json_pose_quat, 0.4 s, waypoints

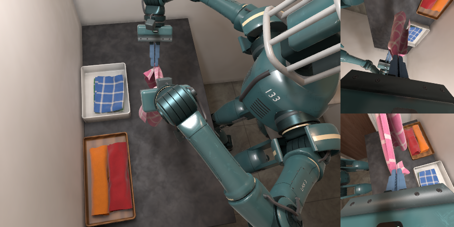R 438 -158 313, 9 64 -76, 100 -8 5, 3. L 451 39 452, 6 -58 -81, 100 4 4, 2. Camera 511 372 1063, -12 -40 -91, -99 15 6
{"right": {"position": [0.438, -0.158, 0.313], "rotation": [0.217, -0.683, -0.644, -0.270], "gripper": 0.003}, "left": {"position": [0.451, 0.039, 0.452], "rotation": [0.237, 0.663, 0.683, -0.197], "gripper": 0.002}}

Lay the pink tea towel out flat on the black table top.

{"right": {"position": [0.438, -0.155, 0.310], "rotation": [0.216, -0.686, -0.641, -0.271], "gripper": 0.000}, "left": {"position": [0.450, 0.039, 0.457], "rotation": [0.239, 0.661, 0.685, -0.191], "gripper": 0.000}}
